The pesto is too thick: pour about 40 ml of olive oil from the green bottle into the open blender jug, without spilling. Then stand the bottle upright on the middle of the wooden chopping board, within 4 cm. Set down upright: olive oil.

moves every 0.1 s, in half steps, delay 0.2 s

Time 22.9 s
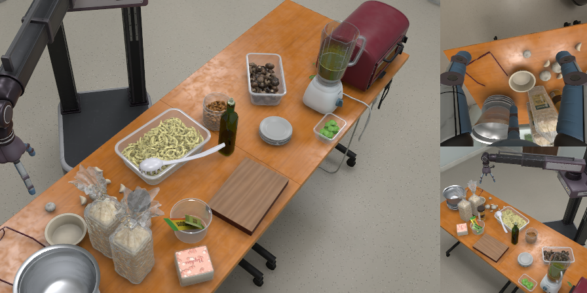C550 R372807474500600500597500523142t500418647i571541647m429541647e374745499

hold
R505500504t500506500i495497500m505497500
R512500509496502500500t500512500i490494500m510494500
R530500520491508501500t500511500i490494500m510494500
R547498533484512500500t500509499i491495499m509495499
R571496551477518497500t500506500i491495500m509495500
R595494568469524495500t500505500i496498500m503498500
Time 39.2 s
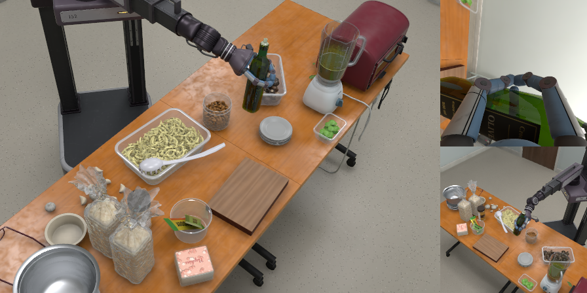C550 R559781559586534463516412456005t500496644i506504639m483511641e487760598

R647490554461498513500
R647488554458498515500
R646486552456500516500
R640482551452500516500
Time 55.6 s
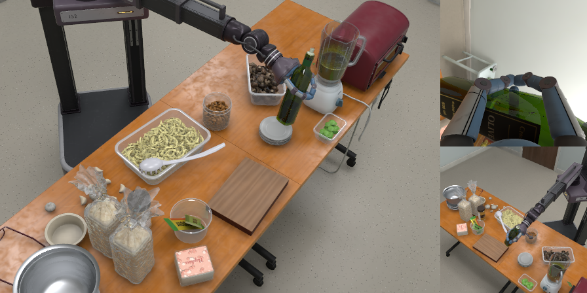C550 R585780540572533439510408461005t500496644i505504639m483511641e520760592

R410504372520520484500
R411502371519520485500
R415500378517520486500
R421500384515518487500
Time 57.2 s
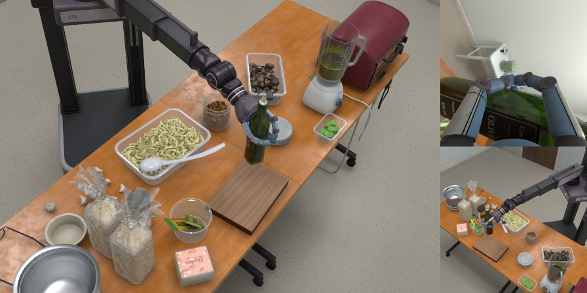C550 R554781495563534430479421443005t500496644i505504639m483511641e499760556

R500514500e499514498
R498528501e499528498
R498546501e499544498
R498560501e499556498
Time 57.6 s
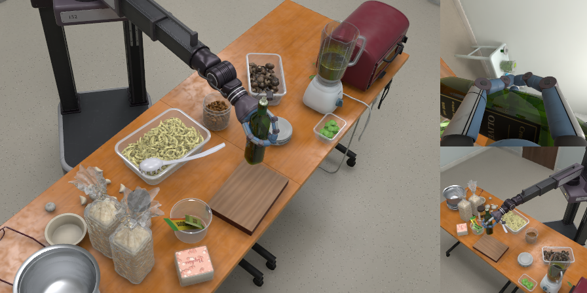C550 R554782494563534430479421443005t500496644i505504639m483511641e499760556

R500574500e500562496
R500574500e501564497
R500574500e501566497
R500574500e499566498
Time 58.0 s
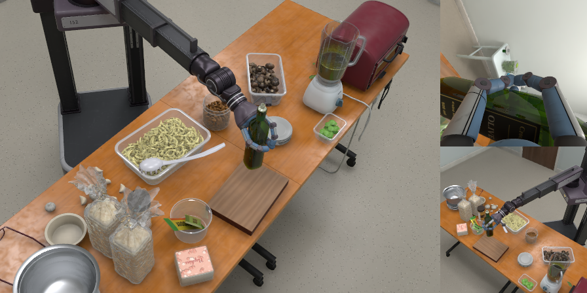C550 R554789495563535430479421442005t500496644i505504639m483511641e499768556

R498572501e499566498
R498570501e499566498
R498572501e499566498
R498572501499500498500e499566498
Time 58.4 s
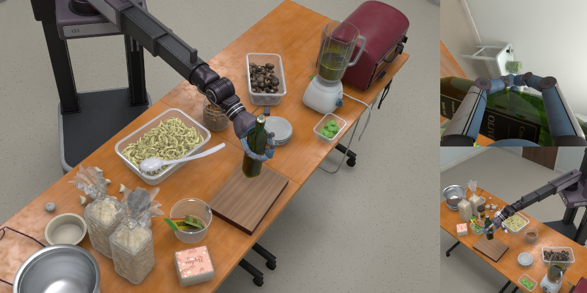C550 R554799494562535430480421442005t500496644i505504639m483511641e499778556

R500572500e499566498
R500570500e499566498
R500570500e499566498
R500570500e499566498
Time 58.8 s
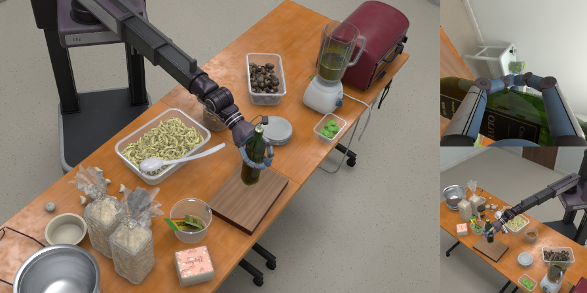C550 R554810494563536431480421442005t500496644i505504639m483511641e499788556

R500566500e498566501
R498556501e497564502
R498542501e497548502
Re498530501
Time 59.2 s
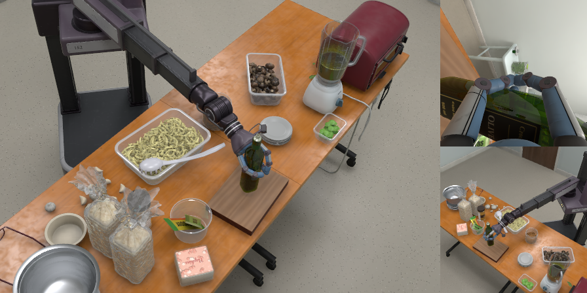C550 R554819494563535431480421442005t500496644i505504639m483511641e499798556

hold
hold
hold
hold
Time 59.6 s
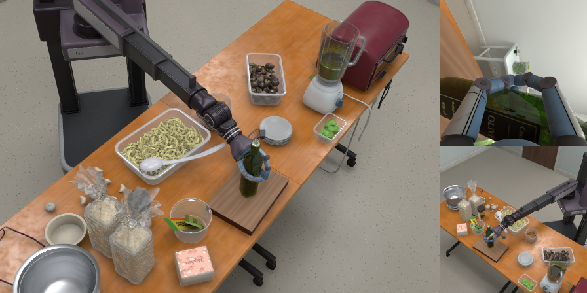C550 R554825494563534430479421442005t500496644i505504639m483511641e498803556

hold
R500502500
R500506500e500508500
R500508500e500512500
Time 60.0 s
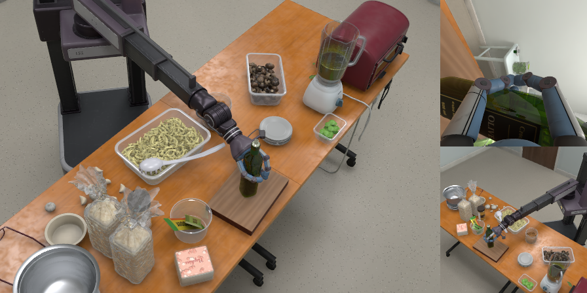C550 R554825494563534430479421442005t500496644i505504639m483511641e498803556

R500510500e500516500
R500512500e498514501
R498512501e500516500
R500498500e500500500
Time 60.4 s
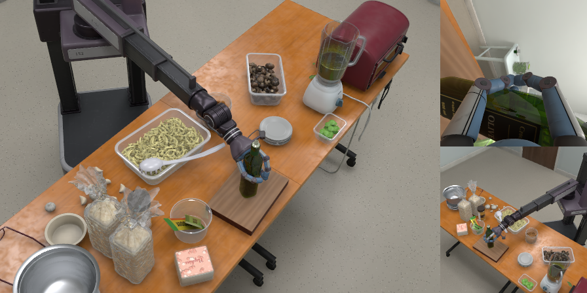C550 R554825494563534430479421442005t500496644i505504639m483511641e499804556

Re500496500
hold
hold
hold
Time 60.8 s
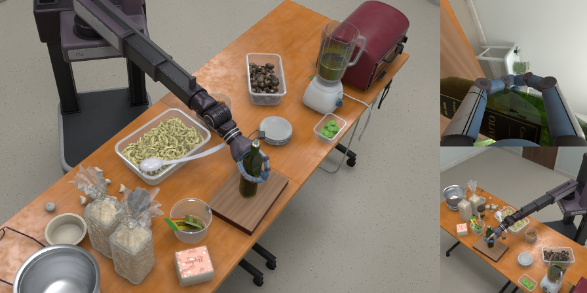C550 R554826495563535430480421443005t500496644i505504639m484512641e499805556

R500498500499500498500t500520487m523485487
R498500501t500506495i496497497m513491495
Rt500473504i522513507m488506505
Rt500452504i539523508m468518505
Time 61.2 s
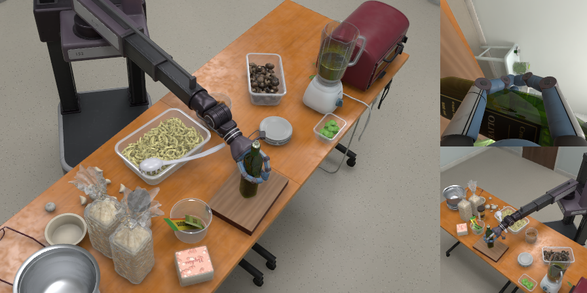C550 R554825494563534430479421442005t500496644i505504639m483511641e499804556

Rt500447502i545528506m465521503
Ri536521500m472516500
Rt500485498m488507499
Rt500497500i509505498m497502500
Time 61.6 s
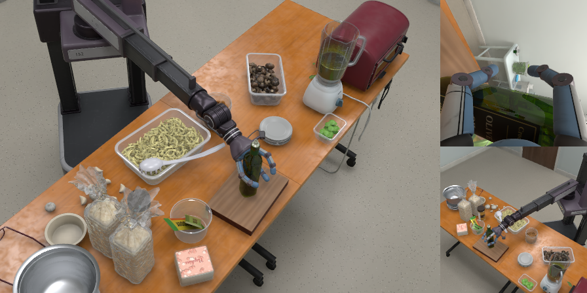C550 R554825494563534430479421443075t500454648i537522648m459524647e498805556

Ri499499500m501500500
R500500500t500501500i496497501
R499498503498500501500
R498494504496500500500
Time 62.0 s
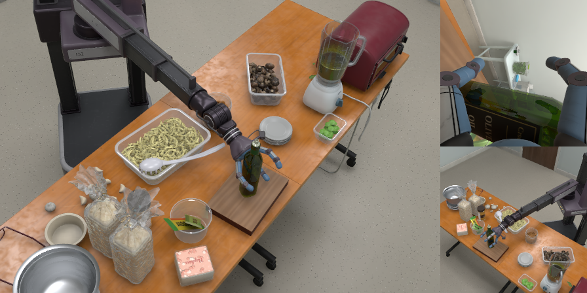C550 R554825494563534430479421443108t500440647i556533646m447531647e499805556

R497488506493500500500
R495482507490500499500
R495478507489500497500
R493476508488500495500
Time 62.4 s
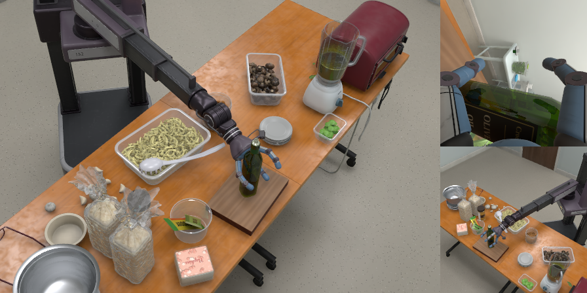C550 R554825495563533429479420444105t500440647i553530647m448530646e498805557

R493476511488500495500
R491480512491500496500
R489484513494500497500
R486486515495500496500
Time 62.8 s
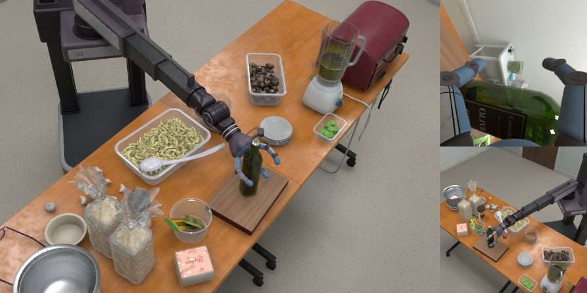C550 R553822496563527428477417449104t500440647i552530647m448530646e497805559

R483488519495500496500
R477488525495500496500
R474488531
R466486541495500496500
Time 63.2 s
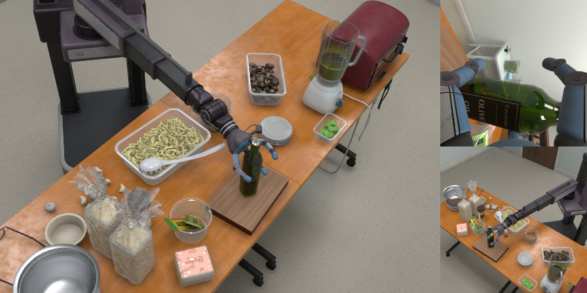C550 R551819498564524427476416452104t500440647i552530647m448530646e495805562

R457486550495500496500
R447484561495500496500
R441484569495500496500
R435484572495500496500
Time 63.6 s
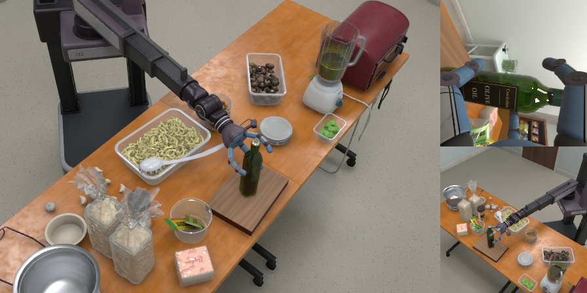C550 R546817503564521426474415454104t500440647i552530647m448530646e490805568

R435486572495500496500
R441488566495500496500
R450490557
R462492545
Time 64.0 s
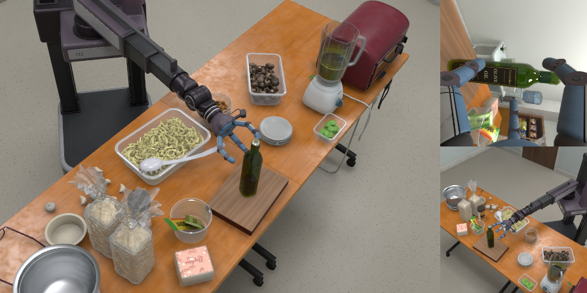C550 R537815514565517426472415456104t500440647i552530647m448530646e481805578

R472494535
R481496523
hold
hold
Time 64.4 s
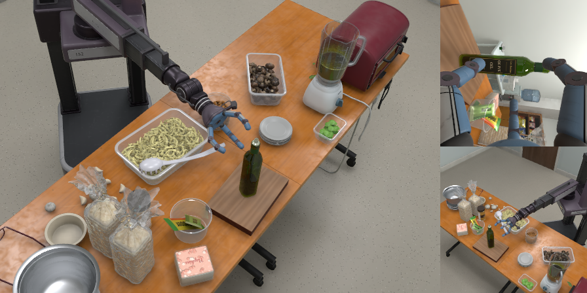C550 R531814522565515425471414457104t500440647i552530647m448530646e474805586

hold
hold
hold
hold
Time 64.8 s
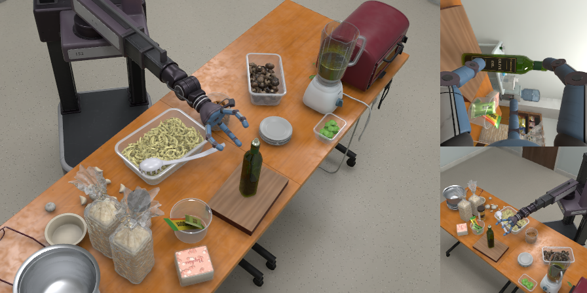C550 R529813523565515425471414457104t500440647i552530647m448530646e473804588

R500500500499500498500
hold
hold
hold
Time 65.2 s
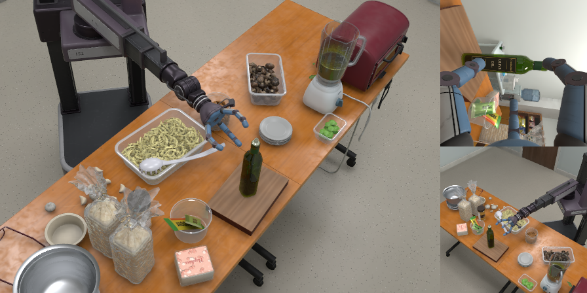C550 R529813523565515425471414457104t500440647i552530647m448530646e473804588

hold
hold
hold
hold
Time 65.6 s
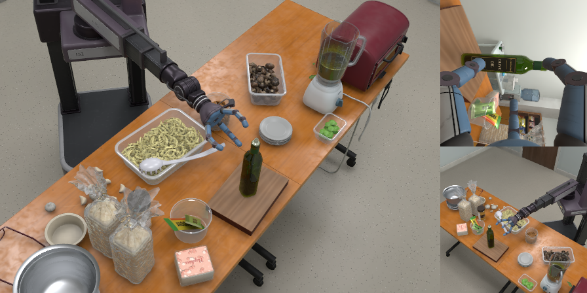C550 R529813523565514425470414458104t500440647i552530647m448530646e473805588

hold
hold
hold
hold
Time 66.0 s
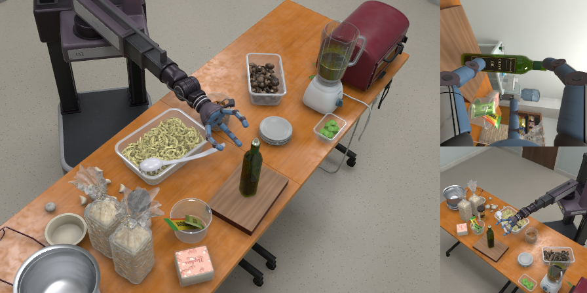C550 R529813523565514425470414458104t500440647i552530647m448530646e473805588

hold
hold
hold
hold
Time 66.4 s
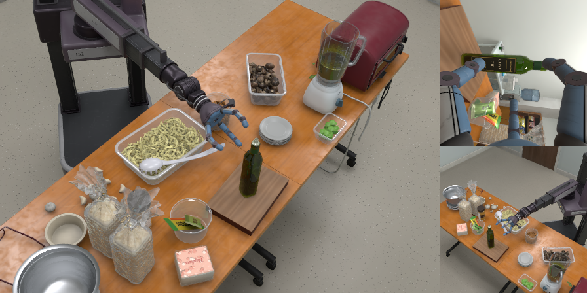C550 R529813523565514425470414458104t500440647i552530647m448530646e473805588

hold
hold
hold
hold
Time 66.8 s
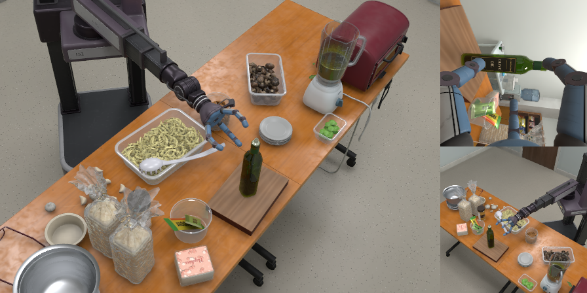C550 R529813523565514425470414458104t500440647i552530647m448530646e473805588

done
